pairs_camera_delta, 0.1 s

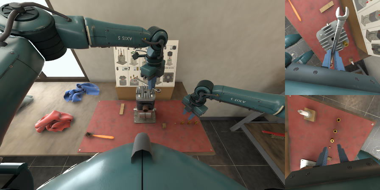R 264 118 557, 0 70 72, 50 62 -60, 31. L 46 -45 469, 0 69 72, 66 -55 52, 12. Base. Head 0 46. Camera 592, 0 -70 -72

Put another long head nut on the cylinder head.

R: position x=+0 y=+28 z=+29 rotation rx=+0.3 ry=+0.1 rz=+0.2 | L: position x=+0 y=+0 z=+0 grip=-12 | base forward=+0 left=+0 turn_left=+0.0
